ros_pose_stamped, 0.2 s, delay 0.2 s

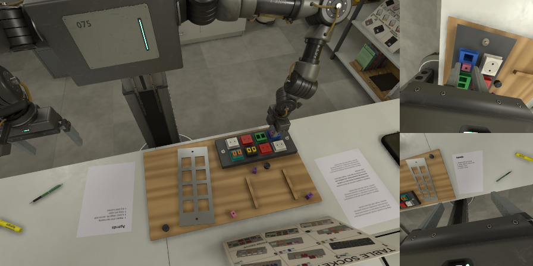R 367 -201 428, 0 0 -100, 0 -100 0, 110. L 253 522 77, 0 0 -100, 100 0 0, 28. Base. Camera 745 130 935, -54 7 -84, 20 98 -4
right_pose: {position: {x: 0.3669, y: -0.2015, z: 0.4285}, orientation: {x: 1.000, y: 0.000, z: 0.000, w: 0.000}}
right_gripper: {position: 0.1100}
left_pose: {position: {x: 0.2532, y: 0.5222, z: 0.0773}, orientation: {x: 0.708, y: 0.706, z: -0.002, w: 0.000}}
left_gripper: {position: 0.0278}
base: {forward: 0.0000, left: 0.0000, turn_left: 0.000}

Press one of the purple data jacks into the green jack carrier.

right_pose: {position: {x: 0.3668, y: -0.2019, z: 0.4284}, orientation: {x: 1.000, y: 0.000, z: 0.000, w: 0.000}}
left_pose: {position: {x: 0.3160, y: 0.5315, z: 0.1035}, orientation: {x: 0.791, y: 0.611, z: -0.002, w: 0.001}}
left_gripper: {position: 0.0338}
